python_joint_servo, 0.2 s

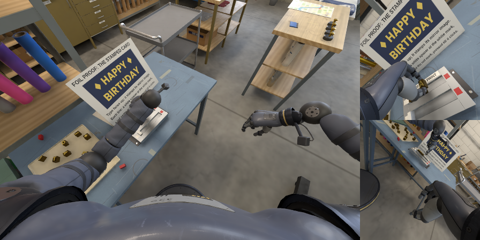R joints 3 71 -19 112 99 -56 -55, 401 -302 132, 1 5 -100, 34 94 5, 21, tips 15 22 125, 15 72 126, 7 43 74, -10 40 66, -21 39 59. L joints 25 17 -37 99 -13 -107 82, 534 202 87, 3 4 -100, -59 -81 -5, 10, tips 15 -29 124, 15 -63 125, 6 -45 63, -10 -43 56, -22 -42 51. Torso joints 829. Base. Camera 120 0 676, 52 2 -85, 3 -100 0
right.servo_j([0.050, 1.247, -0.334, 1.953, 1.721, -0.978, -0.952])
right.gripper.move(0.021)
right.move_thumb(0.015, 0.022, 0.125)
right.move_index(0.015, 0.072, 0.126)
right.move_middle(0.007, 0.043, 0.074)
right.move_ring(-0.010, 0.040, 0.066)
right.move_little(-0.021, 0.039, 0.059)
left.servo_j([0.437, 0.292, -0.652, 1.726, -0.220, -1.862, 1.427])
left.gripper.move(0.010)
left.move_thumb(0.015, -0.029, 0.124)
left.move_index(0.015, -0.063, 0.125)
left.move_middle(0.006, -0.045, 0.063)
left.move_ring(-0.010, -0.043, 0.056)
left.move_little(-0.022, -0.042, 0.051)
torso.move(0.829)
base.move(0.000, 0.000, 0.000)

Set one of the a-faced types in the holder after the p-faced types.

right.servo_j([0.048, 1.247, -0.333, 1.950, 1.725, -0.978, -0.956])
right.move_index(0.015, 0.072, 0.125)
right.move_middle(0.007, 0.044, 0.074)
right.move_little(-0.021, 0.040, 0.059)
left.servo_j([0.413, 0.276, -0.656, 1.667, -0.242, -1.811, 1.466])
left.gripper.move(0.000)
left.move_thumb(0.017, -0.048, 0.118)
left.move_index(0.018, -0.047, 0.120)
left.move_ring(-0.010, -0.044, 0.055)
left.move_little(-0.021, -0.042, 0.051)
